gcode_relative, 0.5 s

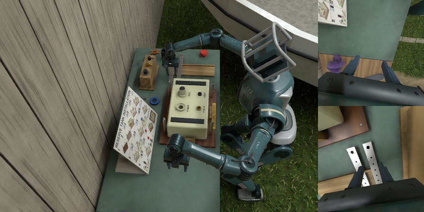R 571 -367 63, 0 0 -100, 100 -6 0, 44. L 450 469 292, 0 0 -100, -99 10 0, 64. Base. Camera 354 1143 1593, 14 -61 -78, -99 -12 -8

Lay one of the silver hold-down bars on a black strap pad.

T1 G91 G1 X3.0 Y-5.1 Z-8.8 A0.1 B0.1 C2.8 S43.6
